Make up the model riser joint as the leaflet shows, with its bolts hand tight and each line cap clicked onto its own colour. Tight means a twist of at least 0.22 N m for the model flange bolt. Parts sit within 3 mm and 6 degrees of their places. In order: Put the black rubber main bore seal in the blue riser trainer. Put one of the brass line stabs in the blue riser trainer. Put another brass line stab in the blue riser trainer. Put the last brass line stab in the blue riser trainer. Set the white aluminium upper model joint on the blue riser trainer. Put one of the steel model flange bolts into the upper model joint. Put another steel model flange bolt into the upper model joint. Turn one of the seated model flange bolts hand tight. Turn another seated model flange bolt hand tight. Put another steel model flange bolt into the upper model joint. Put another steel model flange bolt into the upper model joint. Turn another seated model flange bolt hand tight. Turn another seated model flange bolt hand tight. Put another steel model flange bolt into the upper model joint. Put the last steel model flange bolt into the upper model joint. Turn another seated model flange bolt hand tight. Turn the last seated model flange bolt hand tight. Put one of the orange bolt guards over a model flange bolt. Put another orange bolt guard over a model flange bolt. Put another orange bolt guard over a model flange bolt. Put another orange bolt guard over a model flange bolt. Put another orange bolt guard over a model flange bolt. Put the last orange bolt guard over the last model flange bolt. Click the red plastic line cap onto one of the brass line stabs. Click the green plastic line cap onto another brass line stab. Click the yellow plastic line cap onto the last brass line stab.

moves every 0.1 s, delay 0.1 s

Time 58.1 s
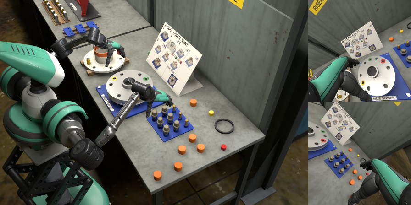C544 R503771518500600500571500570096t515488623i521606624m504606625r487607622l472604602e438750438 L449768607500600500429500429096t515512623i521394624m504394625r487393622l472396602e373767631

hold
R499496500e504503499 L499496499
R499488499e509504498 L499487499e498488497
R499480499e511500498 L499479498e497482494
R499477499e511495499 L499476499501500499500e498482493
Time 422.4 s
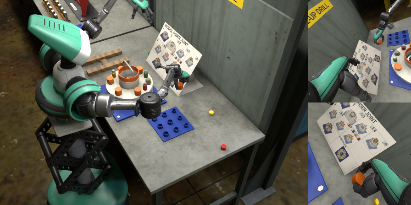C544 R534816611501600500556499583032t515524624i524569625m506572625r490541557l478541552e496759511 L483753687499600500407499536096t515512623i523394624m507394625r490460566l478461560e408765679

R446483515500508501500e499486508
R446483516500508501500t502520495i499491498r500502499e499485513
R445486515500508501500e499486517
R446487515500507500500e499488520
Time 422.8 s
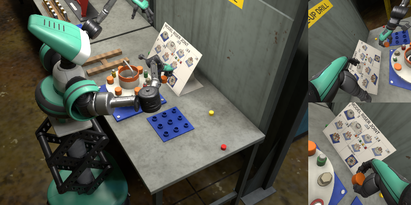C544 R511809617500600500565500576032t515523624i524569625m506572625r490543556l478542551e496752513 L483754687499600500407499536096t515512623i523394624m507394625r490460566l478461560e408765679

R453491513500506500500t501518495i499492498m500490497e498489523
R463496510500505501500
R476498507500504501500
R486503503
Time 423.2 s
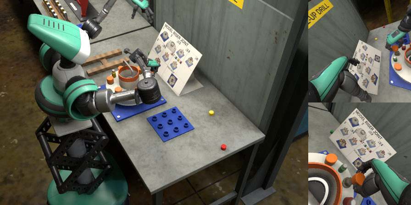C544 R493806622500600500571499570032t515523624i524569625m506572625r490543556l478542551e495747521 L483753687499600500407499536096t515512623i523394624m507394625r490460566l478461560e408765679

Rt500511498i499495499m500493498
R498500501
hold
Rt500513497
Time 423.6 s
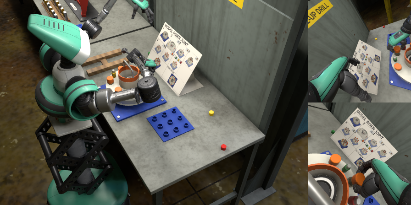C544 R491807623500600500572500569033t515523624i524569625m506571625r490543556l478542551e495747524 L483754687499600500407499536096t515512623i523394624m507394625r490460566l478461560e408765679

hold
hold
R500501500
R500503500
R500505500
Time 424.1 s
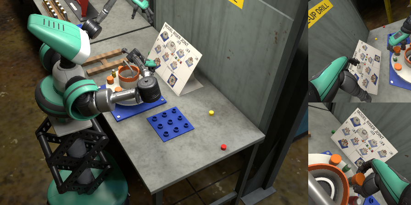C544 R491807623500600500572500569033t515523624i524569625m506572625r490543556l478542551e495747524 L483753687499600500407499536096t515512623i523394624m507394625r490460566l478461560e408765679

R500505500
R500505500
R500505500
R500505500
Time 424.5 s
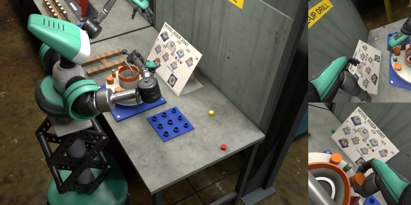C544 R491809623500600500572500569033t515523624i524569625m506572625r490543556l478542551e495748524 L483753687499600500407499536096t515512623i523394624m507394625r490460566l478461560e408765679

R500505500
R500505500
R500505500
R499505500
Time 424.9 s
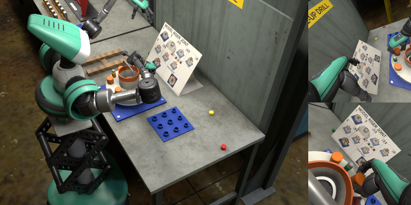C544 R491811623500600500572500569033t515523624i524569625m506572625r490543556l478542551e495749525 L483753687499600500407499536096t515512623i523394624m507394625r490460566l478461560e408765679

R499505500
R500505499
R500505499
R499505500
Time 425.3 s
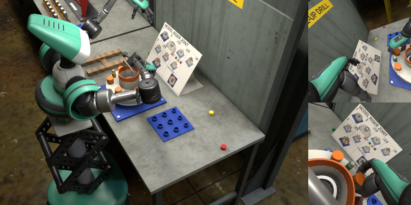C544 R491814623500600500572500569033t515523624i524569625m506572625r490543556l478542551e496751525 L483753687499600500407499536096t515512623i523394624m507394625r490460566l478461560e408765679

R499505500
R500505500
R500505500
R499504500e500498501
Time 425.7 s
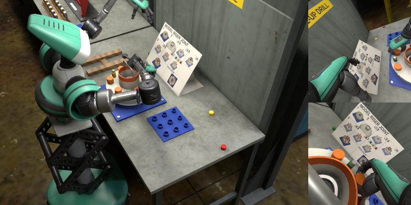C544 R491816623500600500572500569033t514523624i524569625m506572625r490543556l478542551e496752525 L483753687499600500407499536096t515512623i523394624m507394625r490460566l478461560e408765679

hold
hold
Rt502516496i499493498m500491497
Rt502518496i499492498m500490497
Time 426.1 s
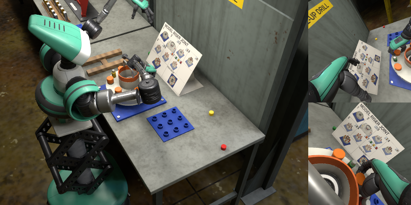C544 R491817623500600500572500569032t514523624i524569625m506572625r490543556l478542551e496751526 L483753687499600500407499536096t515512623i523394624m507394625r490460566l478461560e408765679

Rt501509498i499496499m500495498
R500500500t500499500i500500501m500500501
R500499500i500501500m500501500
Rt500498500i500502500m500502500
R500496500t500498500i500502500m500502500
R500491499t500497500i500503500m500503500
R504482495500501500500t500493500i500508500m500506500r500498504l500499503
R512472488500502500500m500505500r500499503
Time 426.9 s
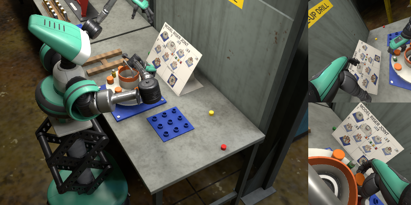C544 R491815623500600500572500569039t514520624i524572625m506575625r490543556l478542551e496751525 L483754687499600500407499536096t515512623i523394624m507394625r490460566l478461560e408765679

R523473477500504500500t501496500r500498507l501498506
R535484465500505500500r500500504e498496461
R542497457500506500500r500500504l500500503e496502456
R543505455500506500500r500500502l500500502e494506456
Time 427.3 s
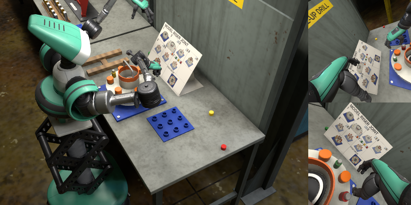C544 R500806614500600500576500566050t515514624i524579625m506580625r490541562l479539556e495748514 L483753687499600500407500536096t515512623i523394624m507394625r490460566l478461560e408765679

R543509456500507500500r500500502l500500502
R542511456499507500500
R542513457499506499500r500499501
R542513457499506499500r500499501
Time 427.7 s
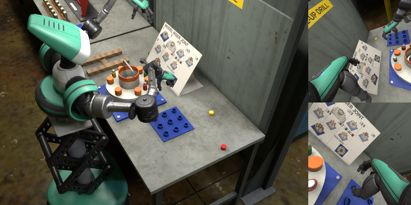C544 R518809595500600500581500558051t515514624i524579625m506580625r490541565l478539559e492752496 L483754687499600500407499536096t515512623i523394624m507394625r490460566l478461560e408765679

R542513457500507500500e489508473
R542513456500507500500
R542513457500506500500r500500501
R542513457500506500500
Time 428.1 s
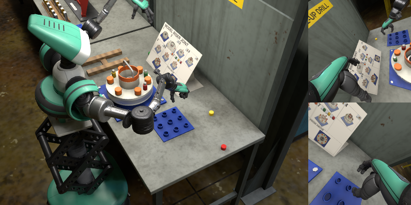C544 R536815577500600500587500550051t515514624i524579625m506580625r490540565l478539559e488756485 L483754687499600500407499536096t515512623i523394624m507394625r490460566l478461560e408765679

R542513457500507499500
R542513457499507499500e494504490
R541513457499506500500e496502494
R541512457500506500500e499503498
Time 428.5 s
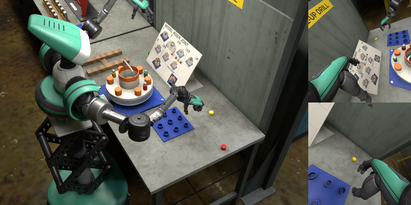C544 R554821559500600500591500542051t515514624i524579625m506580625r490540566l478540559e485760479 L483753687499600500407499536096t515512623i523394624m507394625r490460566l478461560e408765679

R541513457500507500500
R542514457500507499500
R541515458500506499500
R541516458500506499500
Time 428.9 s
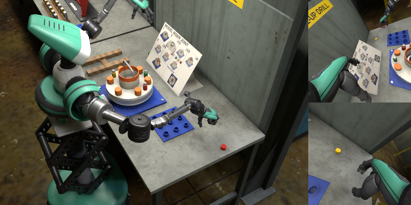C544 R572826540499600500594500533051t515514624i524579625m506580625r490540566l478540559e485761479 L483753687499600500407499536096t515512623i523394624m507394625r490460566l478461560e408765679

R537516462500506499500
R530515470500505500500
R521512479500503500500
R513510488499502499500
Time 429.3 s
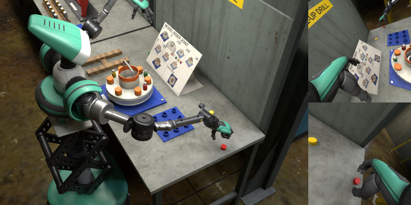C544 R587833524499600501597500525051t515514624i524579625m506580625r490540566l478540559e489766485 L483753687499600500407499536096t515512623i523394624m507394625r490460566l478461560e408765679

R506506495
R502502498
R500500499e501497501
hold
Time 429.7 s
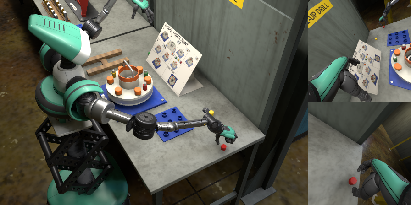C544 R591836521500600500597500524051t515514624i524579625m506580625r490540566l478540559e490768488 L483753687499600500407499536096t515512623i523394624m507394625r490460566l478461560e408765679

hold
hold
hold
R501507501i500499500m500499500
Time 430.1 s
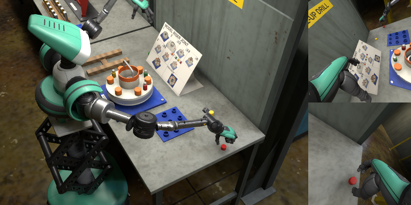C544 R591836521500600500597500524051t515514624i524579625m506580625r490540566l478540559e490767489 L483753687499600500407499536096t515512623i523394624m507394625r490460566l478461560e408765679

R503515502501500500500t500508500i500496500m500496499r500500499
R502519502t500502500i500498500m500498500r500499500
R501518501t500505500i500498500m500498500r500500499
R500514500t501513498i499493499m500493499r500500498l501500498
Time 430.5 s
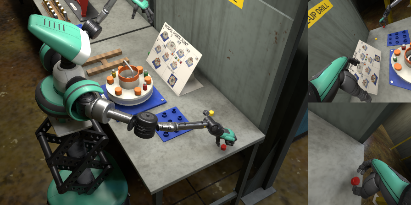C544 R592842521500600500597500523044t515518624i524577625m506577625r490540566l478540559e491770491 L483753687499600500407499536096t515512623i523394624m507394625r490460566l478461560e408765679

R500509500t500501500i500499500m500499500r500501500l501500500
R500504499500500500500t500507499i500495499m500496499r500500499l500500499
Rt499493501i501502501m501502501r500500501l500500501
hold
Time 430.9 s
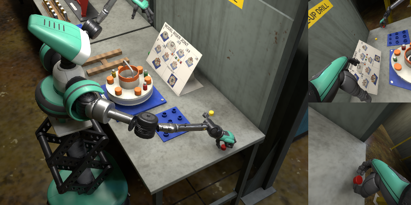C544 R592845521500600500597500524034t515525623i523572625m506573624r490540565l479540558e492772493 L483753687499600500407499536096t515512623i523394624m507394625r490460566l478461560e408765679

Rm500502501r500500501
Rt500502500i500497500m500497500 L500499501t500498501i500506501m500503500
R500500500t500510500i500491500m500491500 L501498506500496500500t500492501i500511501m500508500e497495502
Rt500512500i500487500m500488500 L503497513500492500500t500488501i500514501m500512500e494490504
